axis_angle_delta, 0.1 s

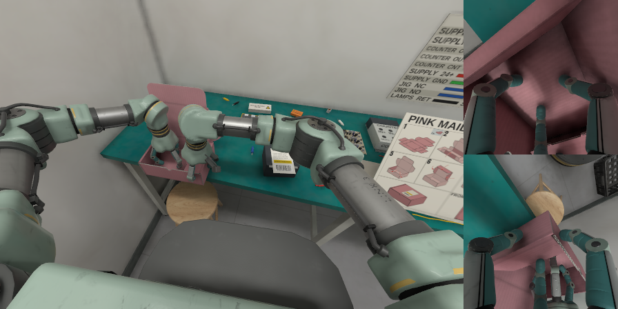R 453 190 863, 12 16 -98, -41 91 10, 66, tips 0 -41 146, 36 22 147, -34 19 146. L 507 320 817, -1 0 -100, 100 -8 -1, 67, tips 0 41 146, 36 -21 146, -36 -21 146. Base. Head 9 49. Camera 99 12 1375, 64 10 -76, 15 -99 0

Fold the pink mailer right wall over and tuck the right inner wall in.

right position: 0.2 0.3 -0.3; rotation: -0.81 0.59 -0.06 8.5; gripper: 6.3; thumb: 0.0 0.0 0.1; index: -0.3 -0.3 0.0; middle: 0.0 0.0 0.0
left position: -0.1 0.1 -1.2; rotation: -0.46 -0.83 -0.31 0.4; gripper: 7.3; thumb: 0.0 0.1 0.1; index: 0.3 0.1 0.2; middle: -0.7 -0.2 0.2
base: 0.0 0.0 0.0
